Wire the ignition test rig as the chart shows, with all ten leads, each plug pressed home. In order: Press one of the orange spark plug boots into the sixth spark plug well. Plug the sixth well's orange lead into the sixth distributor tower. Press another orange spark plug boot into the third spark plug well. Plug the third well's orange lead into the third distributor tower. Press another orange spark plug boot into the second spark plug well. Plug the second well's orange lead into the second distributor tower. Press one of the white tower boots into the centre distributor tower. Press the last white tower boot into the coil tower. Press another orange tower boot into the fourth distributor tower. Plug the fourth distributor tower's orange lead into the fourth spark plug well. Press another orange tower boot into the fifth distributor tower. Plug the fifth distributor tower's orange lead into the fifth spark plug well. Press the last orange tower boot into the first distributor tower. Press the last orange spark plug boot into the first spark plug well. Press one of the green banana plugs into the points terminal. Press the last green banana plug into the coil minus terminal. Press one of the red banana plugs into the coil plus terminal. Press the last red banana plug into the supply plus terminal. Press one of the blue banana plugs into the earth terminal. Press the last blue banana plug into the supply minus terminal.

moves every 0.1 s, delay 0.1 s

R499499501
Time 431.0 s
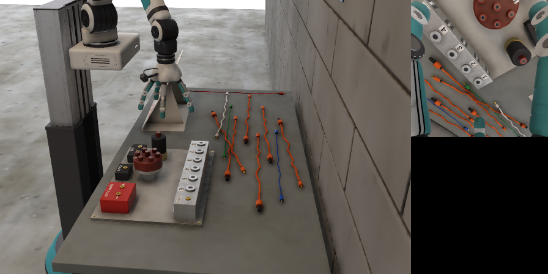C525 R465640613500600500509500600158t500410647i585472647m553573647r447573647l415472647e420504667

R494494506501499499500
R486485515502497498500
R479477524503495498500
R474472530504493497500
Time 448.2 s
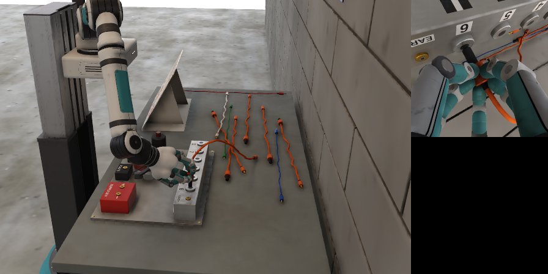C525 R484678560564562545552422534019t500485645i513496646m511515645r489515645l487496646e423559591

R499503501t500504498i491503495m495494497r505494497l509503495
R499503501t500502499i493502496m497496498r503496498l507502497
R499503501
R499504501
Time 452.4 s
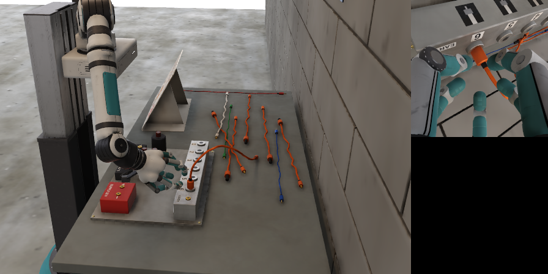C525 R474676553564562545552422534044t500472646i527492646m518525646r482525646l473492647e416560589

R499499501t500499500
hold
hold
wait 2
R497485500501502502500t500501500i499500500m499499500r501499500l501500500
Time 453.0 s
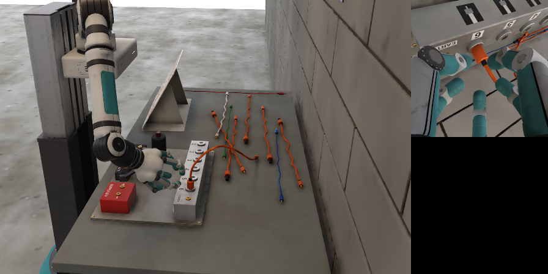C525 R474676553564562545552422534042t500471646i527491646m517524647r483524646l473491646e416560589

R496471501502505504500
R500465506504509506500t500504498i493502497m496494497r504494497l507502497
R507467513506513508500t500502500i498501500m499498500r501498500l502501500
R512469517507514509500t500502500i496501499m498497499r502497499l503501499
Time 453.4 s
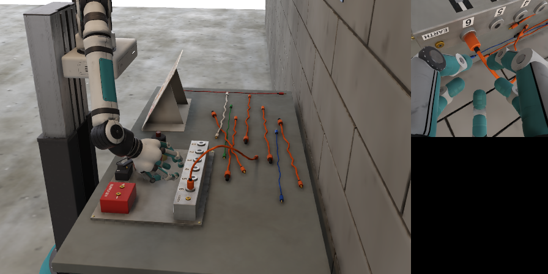C525 R473667553564564542558423527038t500473646i525492646m516522646r484522646l475492646e416550592

R515472520508514510500t500498501i502499501m501502501r499502501l498499501
R518478523508514510500t500501500i499500500m499499500r501499500l501500500
R520483525507514509500t500504499i494502498m496495498r504495498l506502498
R521487527507513509500t500501500i500501500m500499500r500499500l500501500
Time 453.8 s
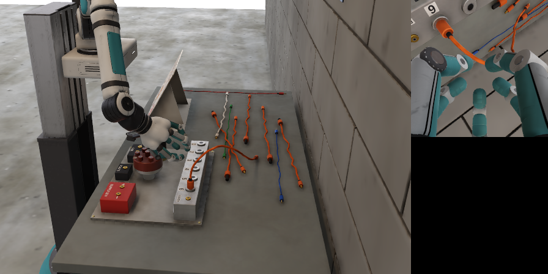C525 R481655562563570535574432502034t500474646i523492646m515520646r486520646l477492646e420532604

R521490528507513510500t500499501i503499501m501502501r498502501l498499501
R522492529507514510500
R522493529507514509500
R522494529507514509500i501500501
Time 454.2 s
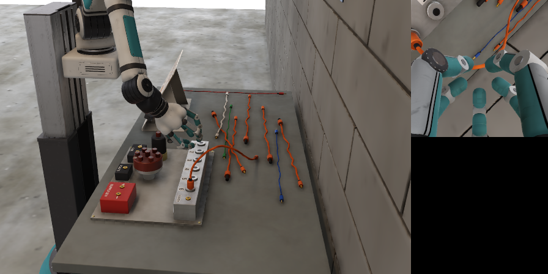C525 R491651574559575530581445479035t500475647i524492646m515520646r485520646l476492646e425524613

R522495528507514509500
R522496528507514509500
R522497529507514510500
R522497529507514510500
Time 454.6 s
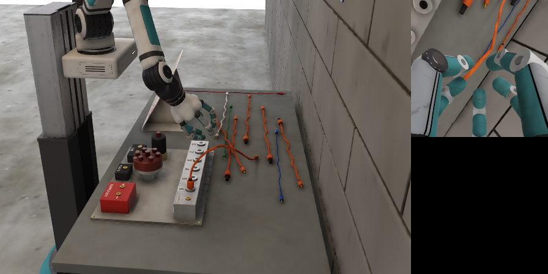C525 R500650586554580526581460457035t500474647i525492647m515521646r485521646l476492646e431519622

R523498529507514509500
R522498528507514509500
R522499528507514509500
R522500528507514509500
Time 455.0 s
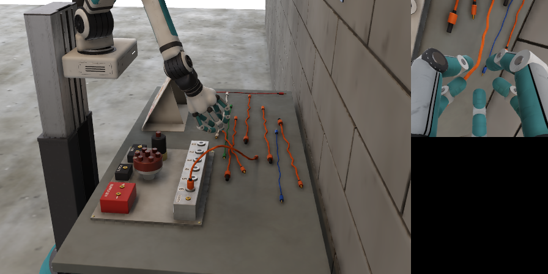C525 R510649598547585524574477437035t500474647i525492647m515521646r485521646l476492646e437517630

R522500528507514509500
R522501528507514510500
R522501528507514510500
R522503528507514509500
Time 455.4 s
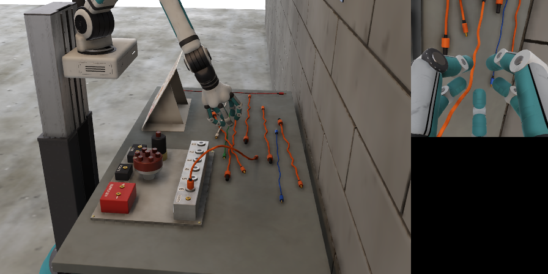C525 R520650610539589524561494421035t500474647i525492647m515521646r485521646l476492646e443518636

R522504527507514509500
R521506527507514509500
R521507527507514509500
R521510526507515509500
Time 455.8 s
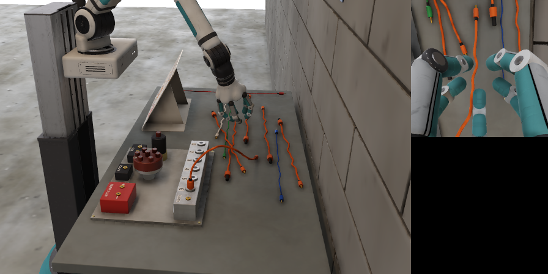C525 R530653622531592525543510410035t500474647i525492647m515521646r485521646l476492646e451521641

R520512525507515509500
R519516523508514509500
R517520521508514509500
R514525518507514510500
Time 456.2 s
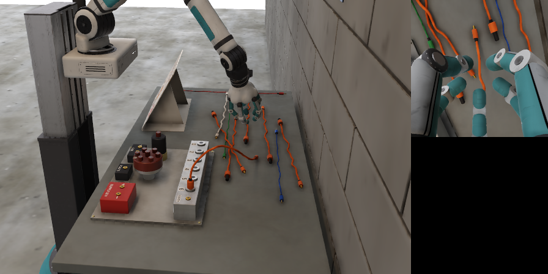C525 R538658632525593529524523406035t500474647i525492647m515521646r485521646l476492646e457527643

R512528515507514509500
R510531512507514509500
R508532510507514509500
R507532509507514509500
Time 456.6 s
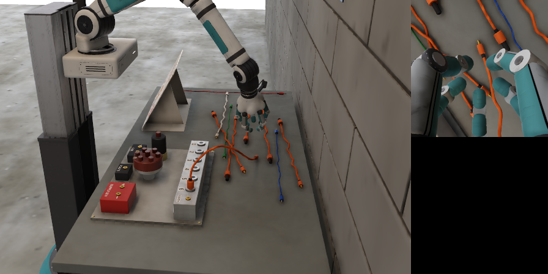C525 R543670639518592534499535406035t500474647i525492647m515521646r485521646l476492646e466539643

R506533508507514508500
R504534506505511506500
R501532503503507504500
R499519501
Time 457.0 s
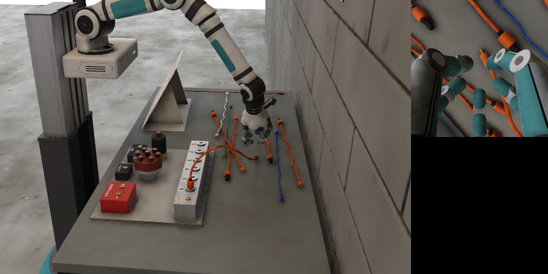C525 R546685642513591540477542412035t500474647i525492647m515521646r485521646l476492646e473554642

hold
R499499499
R499499500500500500500
hold
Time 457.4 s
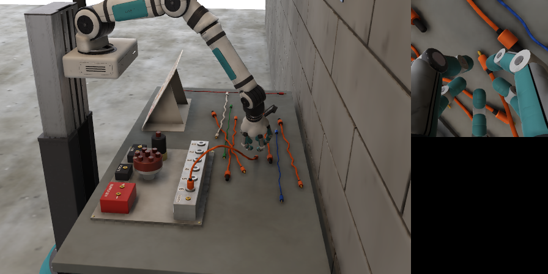C525 R546691642513591540474542413035t500474647i525492647m515521646r485521646l476492646e474558642

hold
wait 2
R499499499
R499499498
hold
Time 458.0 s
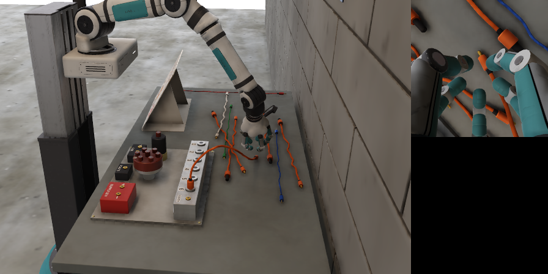C525 R546691642512591540474542413035t500474647i525492647m515521646r485521646l476492646e474558641

hold
hold
R500512504496499501500
R501525508492498502500
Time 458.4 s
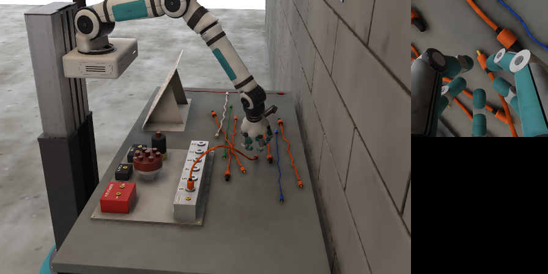C525 R546691642512591540474542413035t500474647i525492647m515521646r485521646l476492646e474558641

R501527509493499502500
R501521507
R500514505
R499509504
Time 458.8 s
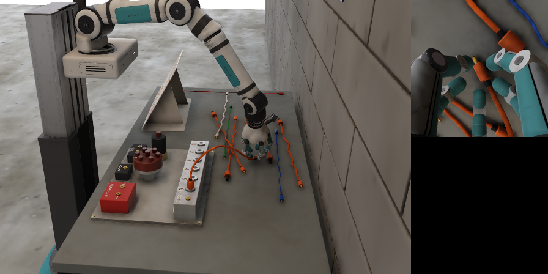C525 R547703646509594533474534410035t500474647i525492647m515521646r485521646l476492646e477566645

R500506502
R500504501
hold
R499500501t500502500i498500500m500499500r501499500l501501500
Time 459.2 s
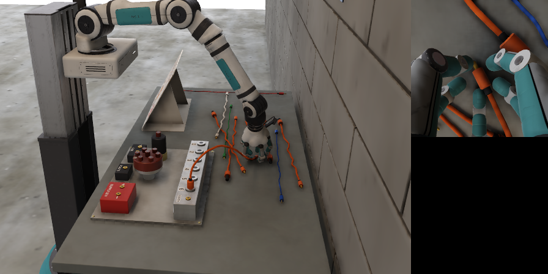C525 R547705646510594533474534410035t500474647i525492647m515521646r485521646l476492646e478568646

R499500500t500505500i495501500m498496500r503497500l504502500
R498500498t500505500i495502500
R498500497t500505500i494502500m497496500r503496500l504501500
R498500497t500505500i494502500m497496500r502496500l504501500
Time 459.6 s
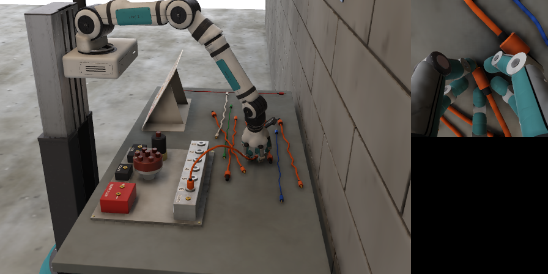C525 R547705646510594533474534410027t500480647i520494647m513517646r487518646l479493646e478569645

Rt500505500i494502499m497496500r502496500l504501500
R499499498t500505500i494502499m497496500r503496500l504501500
R499500497t500501500i494502500m499500500r501500500l504501500
R498500497t500500499l504502500
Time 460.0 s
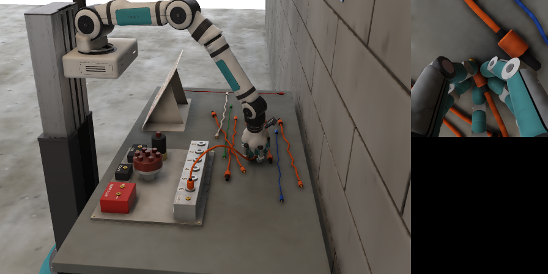C525 R547705645510594533474534410020t500483648i513496647m511515647r488515647l484495647e477569645

Ri495502500r500501499l505502500
Ri500500499l505502500
Ri500500499l505501500
Rt500504498i492502496m496495497r504495497l505501497
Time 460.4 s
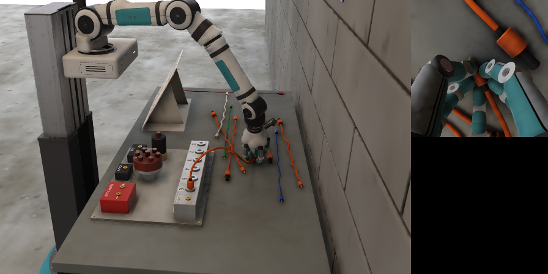C525 R547705645510594533474535410022t500482647i513496648m511516647r488516647l487496647e477569645

Rt500506497i488504494m494492495r506492496l507502495
Rt500506497
Rt500506498i488504494m495493496l509503495
Rt500506497i487504493m494492495r506494496l510503494
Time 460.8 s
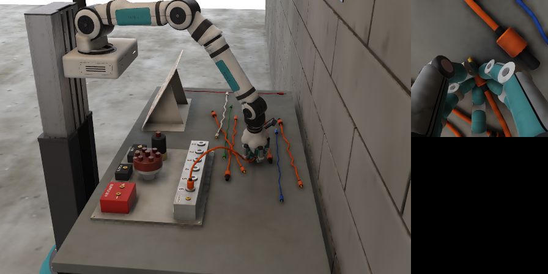C525 R547705644510594533474534410018t500484646i511496647m510514646r489514646l488496647e477569645

R499499500i486505492m494491495r507493495l512504493
R499495500t500507496i485505491m493490494r508492494l513504492
R499490500t500508496i484506490m492489493r509491494l514504491
R499484500i483506489r509490494l515505490
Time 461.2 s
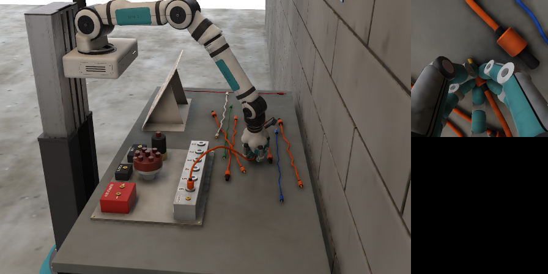C525 R547704644510594533474534410015t500486645i511496647m510513646r489513645l488496646e477568645

R499480500i482507488m490488492r509490493l517505489
R499474499t500507496i481508487m490488491r510489492l517506488
R499475500
R499484500
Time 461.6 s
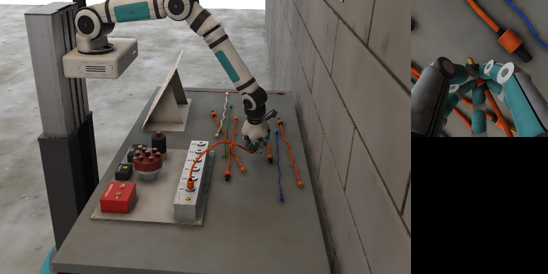C525 R547694644510594533474534410014t500487645i510496647m510512646r490513645l488496646e475559645

Rm489489491
hold
Rl517505488
Rr510490492
R498495499
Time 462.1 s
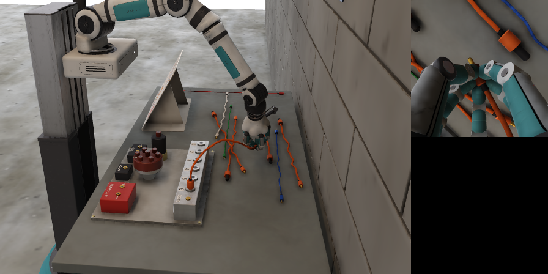C525 R547693644510594533474534410014t500487645i510496647m510512646r490513645l488496646e475558645

R495481496497500502500
R490470491493500504500
R482470484488500507500t500506497i480509486r510490493l518506488
R475476478485501509500t500507496i479509485m488488490r511489492l519506487
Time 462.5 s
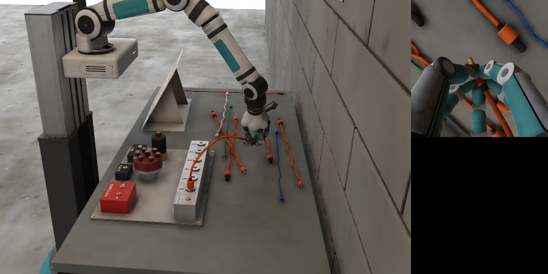C525 R545686642507596528473529408014t500487645i510496647m510512646r490513645l488496646e473552646

R473480475484501510500t500511494i478508485m488484488r512485489l520507487
R472481474484501510500t500513492i475508482m486482486r513483487l522507485
R473481474485501509500l522507484
R476483478487501508500i475509482
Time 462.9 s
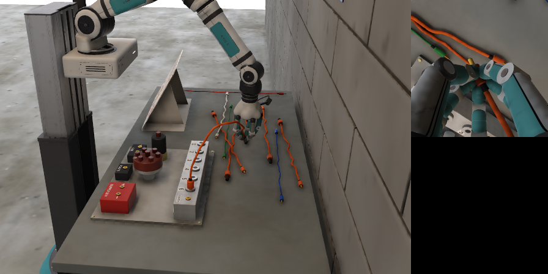C525 R534677632495600506470505405013t500488644i510496647m510512645r490512645l488496646e469541649

R485490487492500505500
hold
Rt500509494i479508485m489486489r511487490l519507487
Rt500507496i482507488m490488491r510489492l516506490
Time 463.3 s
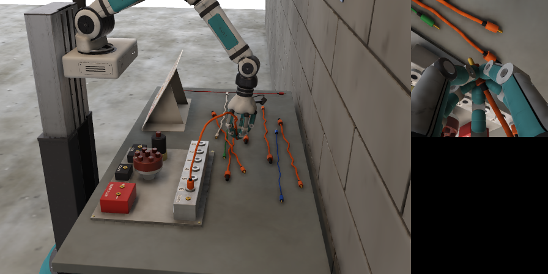C525 R527673625488599494469491405012t500488644i510496647m510511645r490512645l488496646e467537650

hold
hold
hold
R498500500
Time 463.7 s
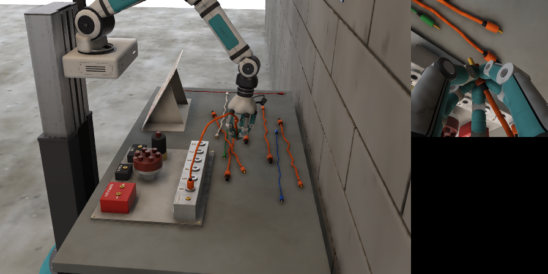C525 R527673625487599494469491405012t500488644i510496647m510511645r490512645l488496646e467537650

hold
hold
hold
B495502500
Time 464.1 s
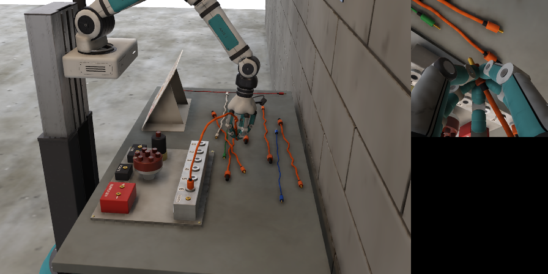C525 R527673625487599494469491405012t500488644i510496647m510511645r490512645l488496646e467537650

B483507500
B469513500
B457518500
B450521499
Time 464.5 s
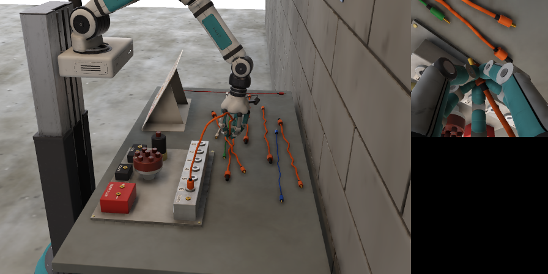C525 R519673629487599495469491405012t500488644i510496647m510511645r490512645l488496646e461537653

B448522499
B452520500
B460516500
B472511500
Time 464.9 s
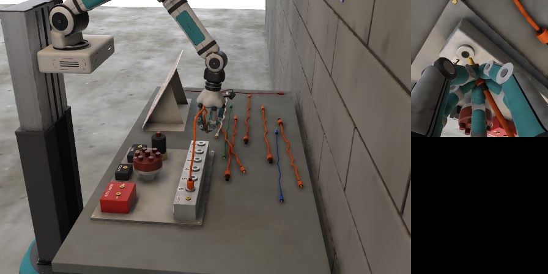C525 R497673641488599494469491405012t500488644i510496647m510511645r490512645l488496646e440537664

B487506500
hold
hold
hold
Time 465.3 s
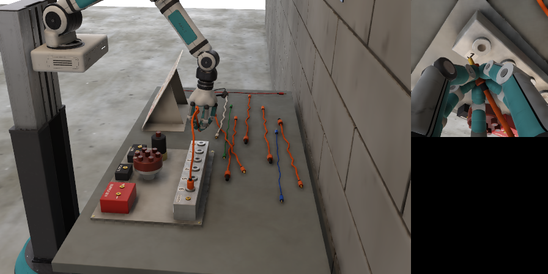C525 R493673643488599494469491405012t500488644i510496647m510511645r490512645l488496646e433538667

hold
hold
hold
hold
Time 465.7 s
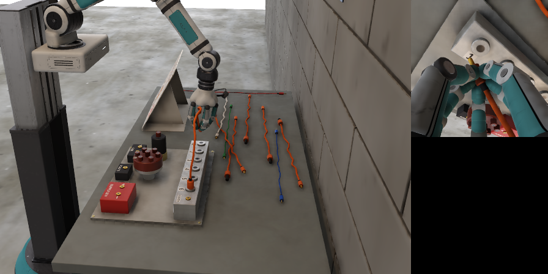C525 R493673643487599494469491405012t500488644i510496647m510511645r490512645l488496646e433537667

hold
hold
hold
R493486495497500500500
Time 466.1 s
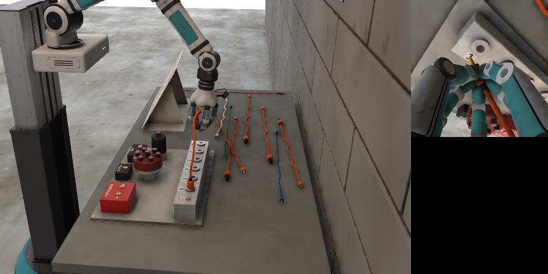C525 R493673643487599494469491405012t500488644i510496647m510511645r490512645l488496646e433537667

R487475490493499501500
R479476483487499502500
R472485477483499503500t500509495i480508486m489487490r510488491l518506488
R468490474481498503500t500510494i478508485m488486489r512486490l520507487
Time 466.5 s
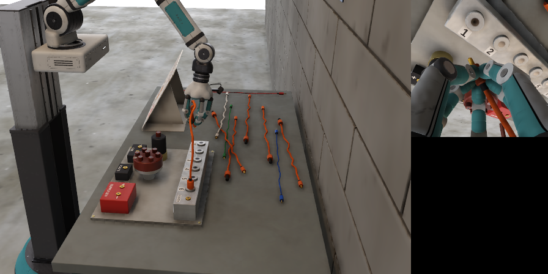C525 R486665637486597481470477407012t500488644i510496647m510511645r490512645l488496646e429531669

R467493473481498503500t500512493i476509483m487484487r513484488l522508485
R467494473481498503500i475509482m486483486r514483487l523508484
R467495472480498503500
R467498472480498504500
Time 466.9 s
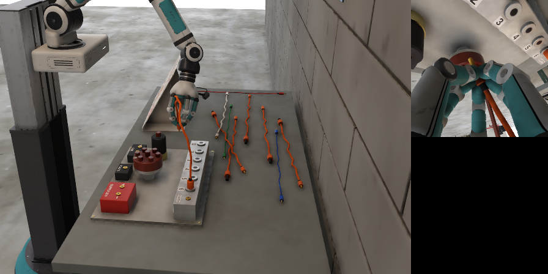C525 R471662623483586451475449418012t500488644i510496647m510511645r490512645l489496646e425525671

R468501472480499504500
R471508472481499503500
R476516474482498502500
R484521480489498501500
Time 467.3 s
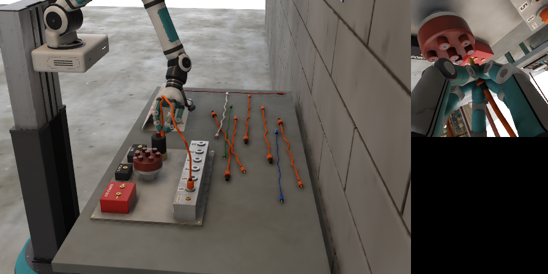C525 R460664612480571432479430432012t500488644i510496647m510511645r490512645l489496646e427527669

R491521487496499501500
R496513493t500510494i478508485m488486489r512486490l520507487
R498505497t500508496i481507488m490488492r510489492l516506490
Rm490488491l517506489
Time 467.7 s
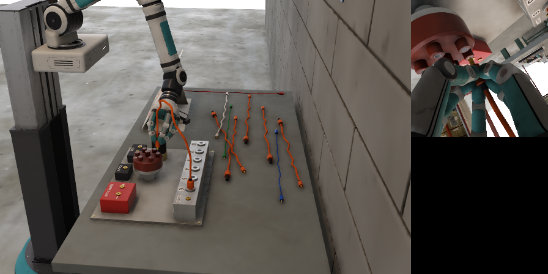C525 R457671607481566428481425437012t500488644i510495648m510511646r490512645l488496647e431535666

hold
Ri480508487m489488491r510488491
hold
R500499500
hold
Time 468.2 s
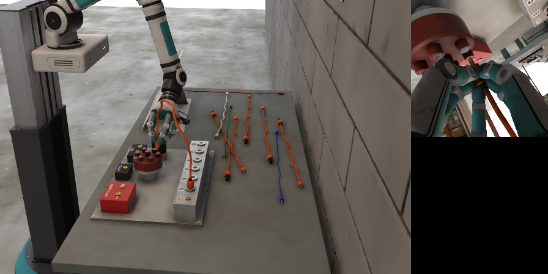C525 R457671607481566428481425437012t500488645i510496648m510511646r490512645l488496647e431535665

hold
hold
R499501499503501498500t500514492i473510480m485482485r514482486l524508483
R498504499506502496500t500516489i470511476m483479481r516479482l527509479
R498504499505502497500t500516489r517479482l528510479
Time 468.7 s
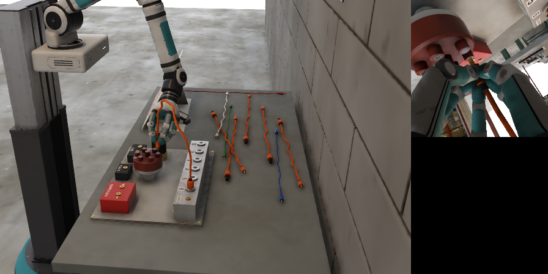C525 R457671607481569430479427435011t500489645i510496648m510511646r490512645l489496647e430535664

R499504499t500516489i470511476m483479481
R499504499
R499504500l528509478
R499503500
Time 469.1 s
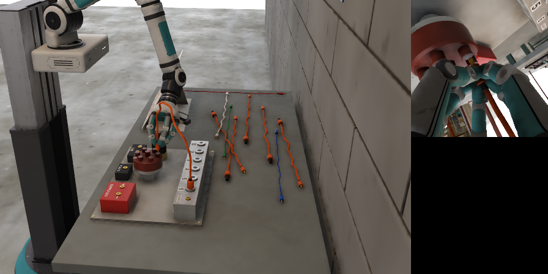C525 R457674607481571432477430433011t500490644i510496648m510511645r490512645l489496647e431536664

R499503500
R498505500t500517488i468511473m481477479r517477480l529510476
R498507499t500519486i465512469m480475475r519475476l532511472
R498509498t500521484i462513465m478472471r521472472l535511468
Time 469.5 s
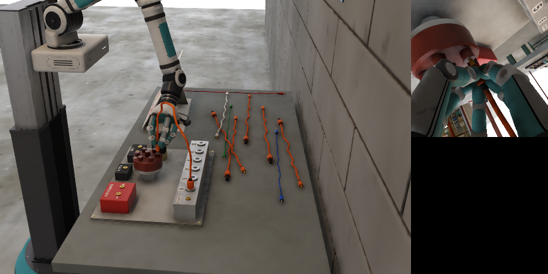C525 R457675607481571432477429433011t500490644i510496648m510511645r490512645l489496646e432537663

R499509498t500522483i461513463m477471470r522471471l536512467
R499509498i461513463
R498510497
R498507497
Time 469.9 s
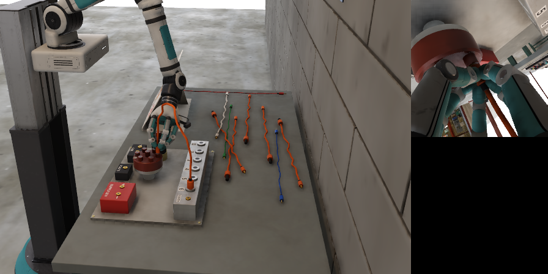C525 R457677607481571432477429433010t500491643i509497647m510511645r491512645l489497646e433539663

hold
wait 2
Rl536511467
R499502498t500517487i466511469m479474474r519474475l532509472
R499499499t500504496i484505486m489488489r510487489l515504488
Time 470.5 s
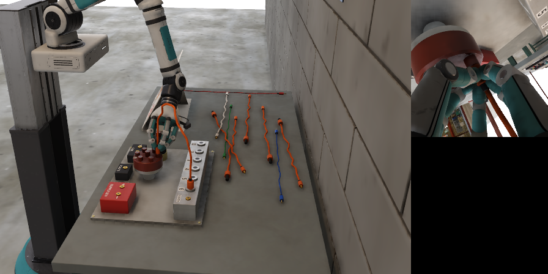C525 R457677607481571432477429433010t500491643i510497647m510511645r491512645l489497646e433539663

R499499499t500490502i506499497m500504499r499502499l494498498
R499498500t500486503i513497499m504509501r496508501l488496500
R500495504t500485504i514497500m505510502r495509502l487496501
R501490508t500492502m504509502r496508502l490497502
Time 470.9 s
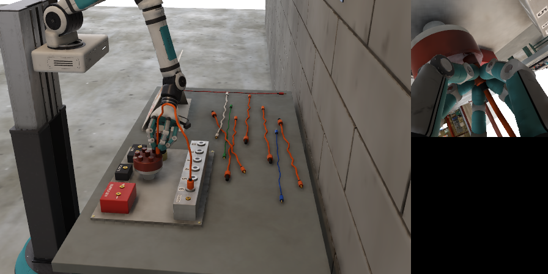C525 R457677607481571432477430433019t500483644i514495645m511513645r489514645l485495644e432538663

R502486512t500498501i504499501m502503501r498502501l497499501
R503484516t500501500
R504480518m499499500r501499500
R504479519
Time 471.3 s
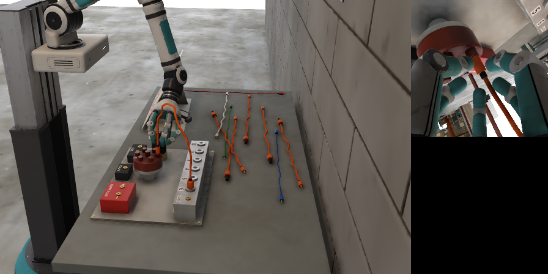C525 R458672612482571432477430433034t500475647i524493646m515521647r485520646l476492646e431534667

R502486512
R501495504
hold
hold
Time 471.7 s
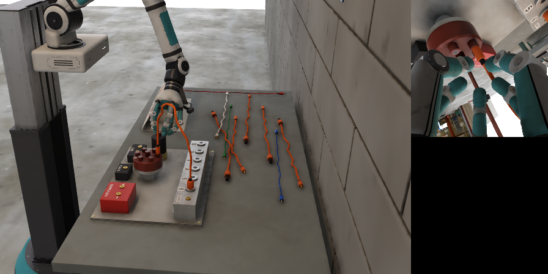C525 R460666618482571432477430433032t500476647i523493646m514520647r486520646l477492646e429529671

hold
hold
R503491508501500500500t500496500i503499500m503503500r498503500l496499500
R509484517503500500500t500493500i506498500m504505500r496505500l494498500
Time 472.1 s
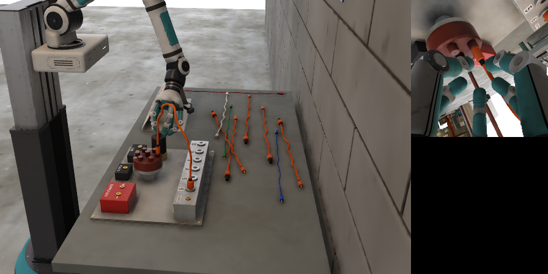C525 R460666618481571432477430433033t500476647i523493646m514520646r486520646l477492646e429530671

R517490527507500501500
R523502533510500503500
R527510535512500503500
R528514535512501503500
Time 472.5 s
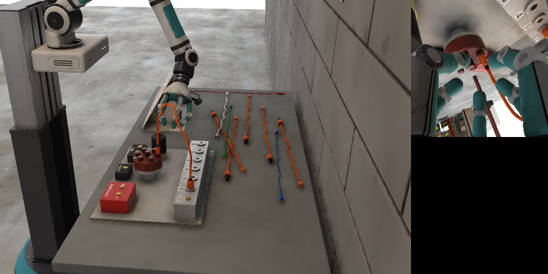C525 R468664630479577440479437425045t500469647i529491646m518525646r482524646l471490646e429527677

R527515534512501502500
R526514534512500502500
R525512532511500502500
R522510528509500502500
